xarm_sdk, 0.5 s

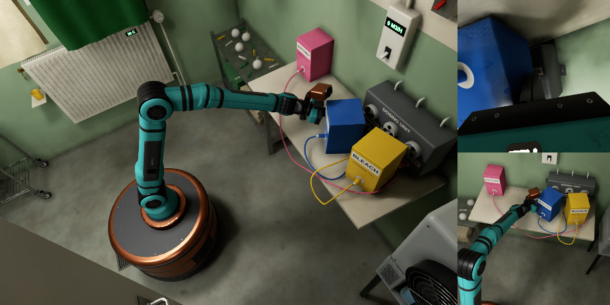R 990 1 889, 89 -38 -25, 39 92 0, 1. Base. Camera 581 -788 1888, -6 59 -80, 97 -15 -19
arm.set_servo_cartesian([989.9, 0.6, 889.3, -179.6, 75.4, 157.6])
arm.set_gripper_position(5)
base.move(0.0, 0.0, 0.0)

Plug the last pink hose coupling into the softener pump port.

arm.set_servo_cartesian([990.6, 11.8, 891.7, -179.8, 75.3, 156.6])
arm.set_gripper_position(45)
base.move(0.0, -0.2, -0.1)
